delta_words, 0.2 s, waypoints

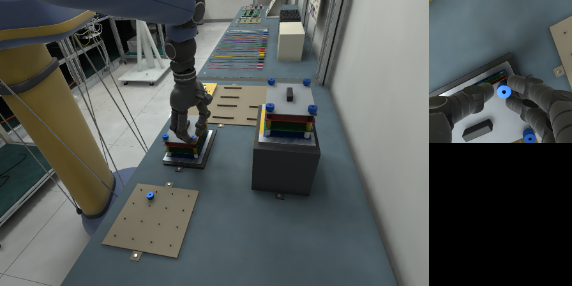R -95 429 590, 0 100 0, -68 0 -74, 16, tips 0 -20 177, 15 18 178, -15 18 178. Base. Camera 538, -4 62 78, 100 7 0

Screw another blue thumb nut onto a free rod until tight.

R left 1 away 1 ccw 24 close 1t500500500i500500500m500499500 B500500500
